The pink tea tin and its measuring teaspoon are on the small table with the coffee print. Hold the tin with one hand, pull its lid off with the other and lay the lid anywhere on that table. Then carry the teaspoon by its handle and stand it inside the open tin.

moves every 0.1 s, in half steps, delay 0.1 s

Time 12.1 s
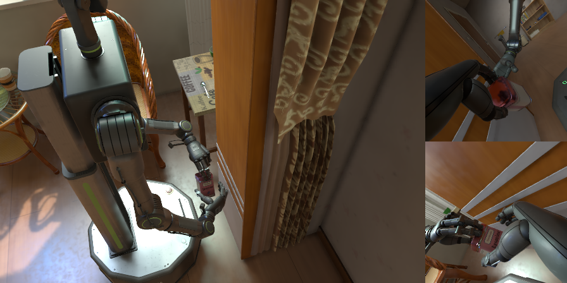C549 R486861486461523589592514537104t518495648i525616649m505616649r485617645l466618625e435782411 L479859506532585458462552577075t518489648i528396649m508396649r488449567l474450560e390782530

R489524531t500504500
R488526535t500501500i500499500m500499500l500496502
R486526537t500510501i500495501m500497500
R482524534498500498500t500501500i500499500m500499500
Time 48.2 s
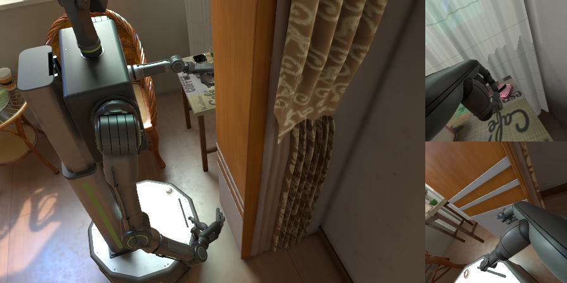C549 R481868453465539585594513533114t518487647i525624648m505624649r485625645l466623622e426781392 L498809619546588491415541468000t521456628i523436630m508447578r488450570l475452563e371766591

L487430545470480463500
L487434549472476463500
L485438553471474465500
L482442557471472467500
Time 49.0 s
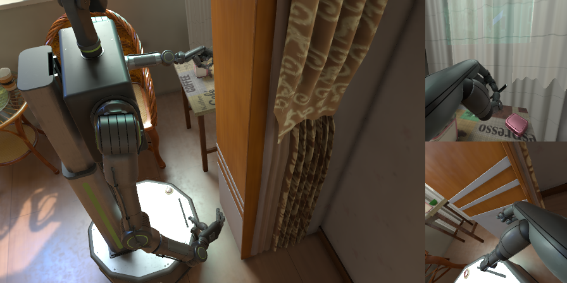C549 R481868453465539585594513533114t518487647i525624648m505624649r485625645l466623622e426781392 L495787635579559483447553434000t521456628i523436630m508447577r488450569l475451562e361757599

L481454566473466473500
L477460568472466475500
L475464568470464477500
L473470568470464479500
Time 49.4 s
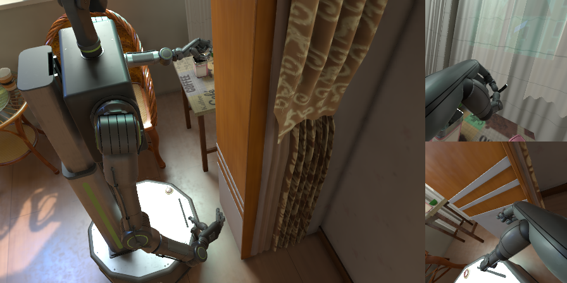C549 R481868453465539585594513533114t518487647i525624648m505624649r485625645l466623622e426781392 L492779647589544490468547418000t521455628i523436630m508447577r488450569l475451562e359755600

L471476565468464481500
L470484563467464485500
L468490561467464487500
L466498559467464489500
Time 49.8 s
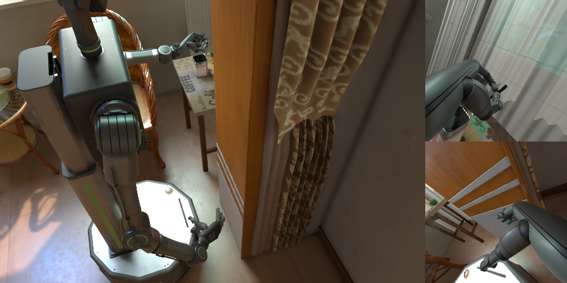C549 R481868453465539585594513533114t518487647i525624648m505624649r485625645l466623622e426781392 L488774659595533502490533406000t521455628i523436630m508447577r488450569l475451562e358753602

L464504555467464489500
L465510549467466491500
L468512541467468493500
L473512529472476495500
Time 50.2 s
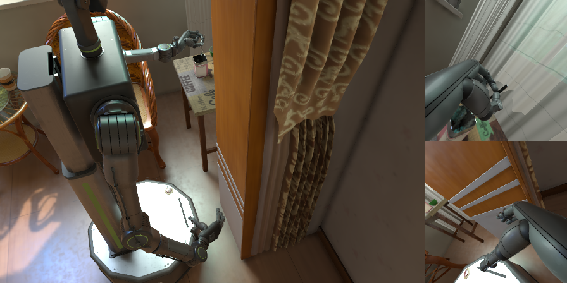C549 R481868453465539585594513533114t518487647i525624648m505624649r485625645l466623622e426781392 L482775669595528515511514402000t521455628i523436630m508447577r488450569l475451562e358752604

L480510520480482498500
hold
L494502503494494501500t500498498i500503498
Lt500498499m500500502r500501501l500501501
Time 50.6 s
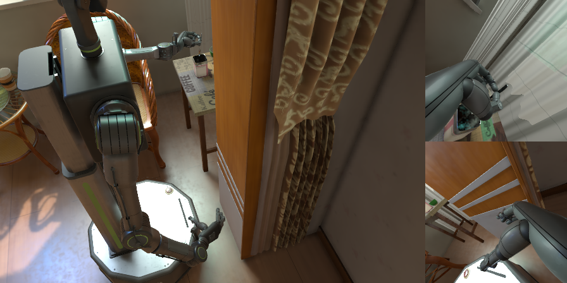C549 R481868453465539585594513533114t518487647i525624648m505624649r485625645l466623622e426781392 L479777674593528522523501403000t521455628i523436630m508447577r488450569l475451562e358751605

Lr500501502l500501502
Lm500500503
Lr500500502
hold
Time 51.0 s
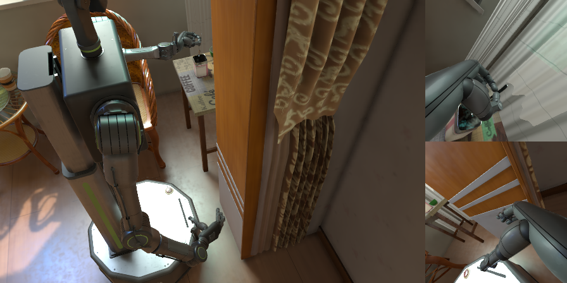C549 R481868453465539585594513533114t518487647i525624648m505624649r485625645l466623622e426781392 L479777674593529523524500403000t521456628i522436629m508448579r488451571l474452564e358751605

hold
L500496496
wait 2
L498496498
hold
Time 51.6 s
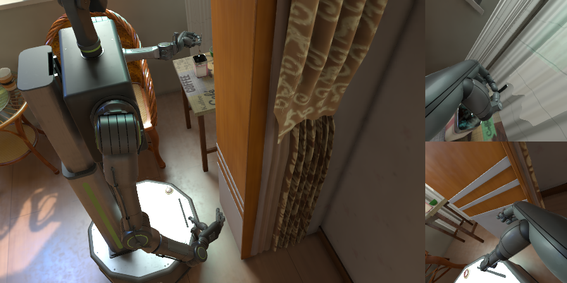C549 R481868453465539585594513533114t518487647i525624648m505624649r485625645l466623622e426781392 L479777674593529523524500403000t521456628i522436629m508448580r488451572l474452564e358751605

hold
L498518500502500498500
L496542504
L492570503
L486582501502498498500
L482582496
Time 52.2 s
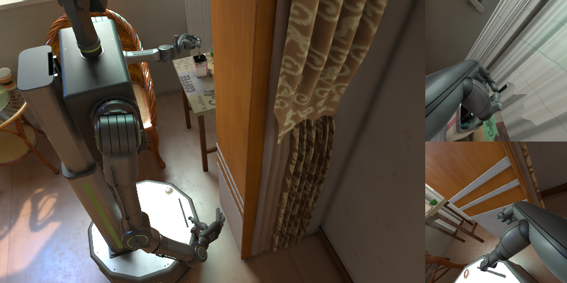C549 R481868453465539585594513533114t518487647i525624648m505624649r485625645l466623622e426781392 L478783675593528523524501403000t521456628i522436629m508448580r488451572l474452564e360754602

L479576492l501500501
L479566490500500500500t500497498r500500499l501500500
L479562488t500496498i501503498m500500499
L481554488498502502500i501504498m500500498r500499498l500500498
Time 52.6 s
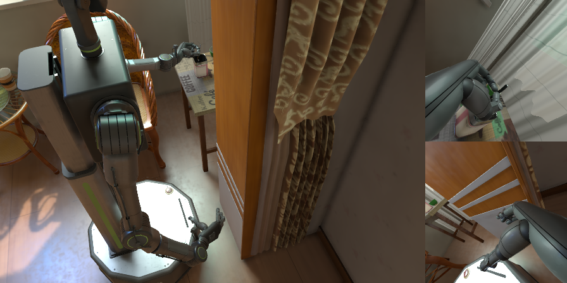C549 R481868453465539585594513533114t518487647i525624648m505624649r485625645l466623622e426781392 L475796674593528524524501403000t521456628i522436629m508448580r488451572l475452565e362759596

L483546488
L487530491r499499498l500499499
Lt499497499i500503499r499500499
L496504498500500502500t499498499i500502499m500500501r500501501l500500501
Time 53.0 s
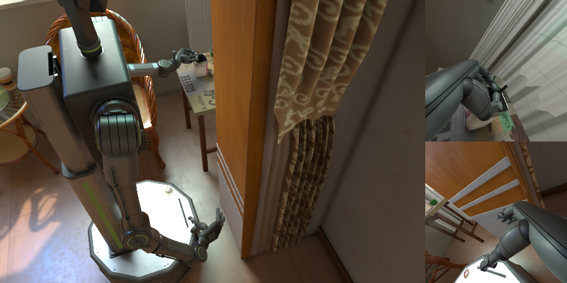C549 R481868453465539585594513533114t518487647i525624648m505624649r485625645l466623622e426781392 L473804673593528523524500403000t521456628i523436629m508448578r488450570l474452563e362762593

Lm500500502
Lr500501502l501501502
hold
Lt500499499i500501499
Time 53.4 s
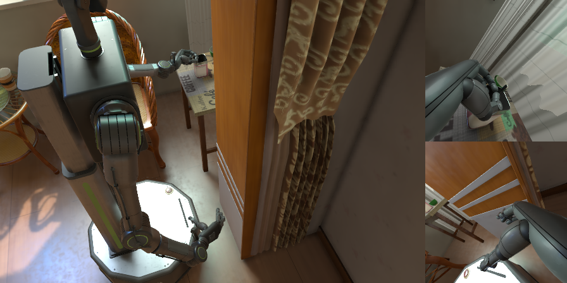C549 R481868453465539585594513533114t518487647i525624648m505624649r485625645l466623622e426781392 L472805672593529523524500403000t520456628i522436630m508448580r488451571l474452564e363762593

Lt501500500i500500501m500500499r500500499l500499499
Lt500501500i500499500
hold
Lt500502500i500498500
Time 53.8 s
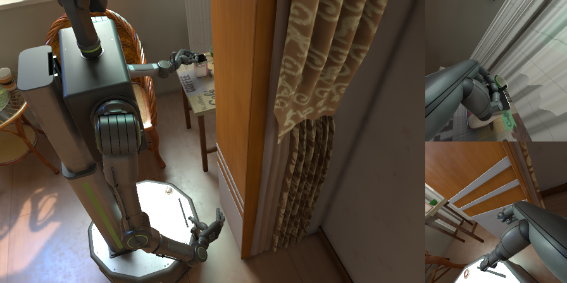C549 R481868453465539585594513533114t518487647i525624648m505624649r485625645l466623622e426781392 L472805672593529523524500403000t520456628i522436630m508448579r488451571l474451564e362762593

Lt500502500i500497500m500500501
Lt500506500i499494500r500500501l500501501
Lt500506500i499492500m500501505r500501503l500501502
Lt500504500m499501506r500501506
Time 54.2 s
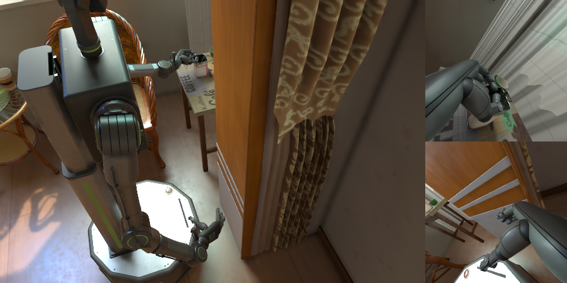C549 R481868453465539585594513533114t518487647i525624648m505624649r485625645l466623622e426781392 L472805672593529523524500403003t520460628i522431630m508448580r488451571l474452564e362762593

Lt500501500m499500506l500500502
Lm499500504r500501503l500500502
Lr500500502
L490490497500500498500t500502500i499497500m500500502r500500502l501500502
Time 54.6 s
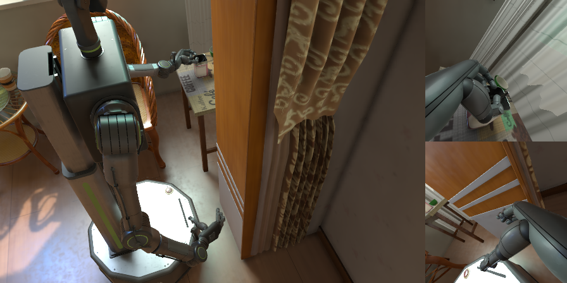C549 R481868453465539585594513533114t518487647i525624648m505624649r485625645l466623622e426781392 L472805672593529523524500403008t520463628i521426630m507449587r488452577l474452567e362762593

L476478496502500498500t500506500i499494499l501500502
L460462494504500496500t500509501i499491499
L450448493t500511501i499490500l500500502
L446438493504502496500t498511502i498489502l500501501
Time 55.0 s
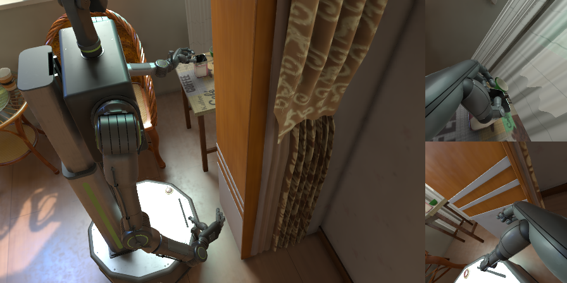C549 R481868453465539585594513533114t518487647i525624648m505624649r485625645l466623622e426781392 L469802672593528523524501403018t520470629i520419629m507449588r488452578l474452569e359760593

L446432493505502494500t497511507i498490508l500501501
L445424488505502494500t497507507i498492509
L443416482505504494500l501500501
L448416479505504494500t499502503l501500501
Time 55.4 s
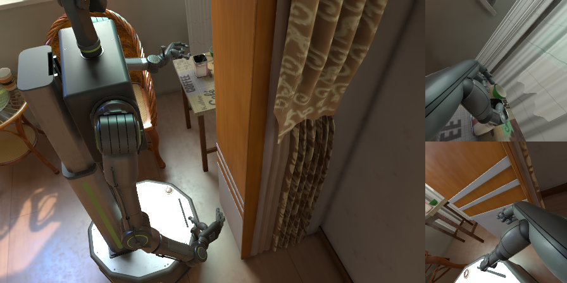C549 R481868453465539585594513533114t518487647i525624648m505624649r485625645l466623622e426781392 L460791671594526523523503403037t517482636i518406638m507449588r488452578l474453570e347753596

L458430478505504494500
L474450483
L487472489t501500500
hold
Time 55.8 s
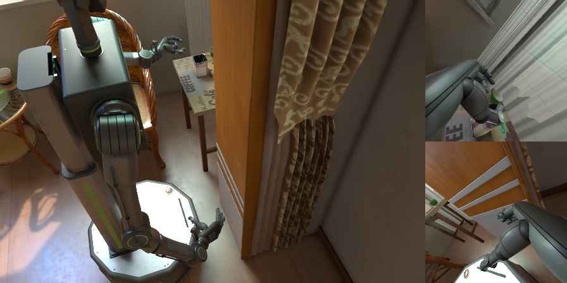C549 R481868453465539585594513533114t518487647i525624648m505624649r485625645l466623622e426781392 L453780668595523522521504402038t517483638i518406639m507449588r488452579l475453571e337744599

hold
hold
hold
hold
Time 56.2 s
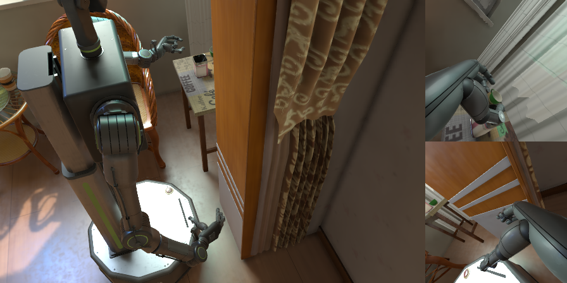C549 R481868453465539585594513533114t518487647i525624648m505624649r485625645l466623622e426781392 L453779668595523522521504402038t518483638i518406639m507449588r488452579l475453571e336743599

hold
hold
hold
hold
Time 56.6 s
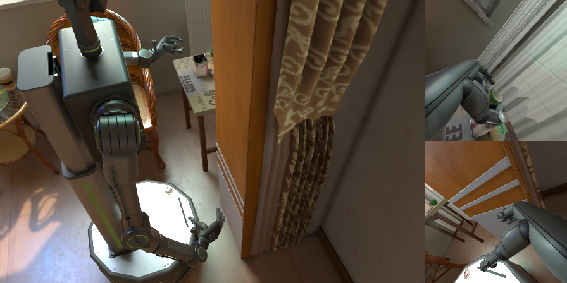C549 R481868453465539585594513533114t518487647i525624648m505624649r485625645l466623622e426781392 L453779668595523522521504402038t518483638i518406639m507449588r488452579l475453571e336743599

done
